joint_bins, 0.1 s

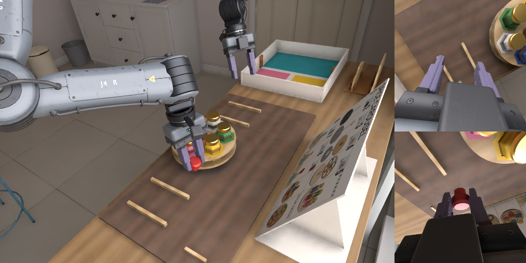R joints 27 42 -73 113 -70 -60 -19, 278 -173 891, 15 -5 -99, 33 94 1, 32. L joints -31 61 -30 134 -16 -46 44, 225 208 952, 33 -26 -91, -62 -79 0, 56. Torso joints 610. Base. Camera 631 -571 1402, -50 61 -62, 82 57 -10

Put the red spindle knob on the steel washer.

137 133 107 136 161 123 89 53 128 128 128 128 128 128 128 152 128 128 128 128
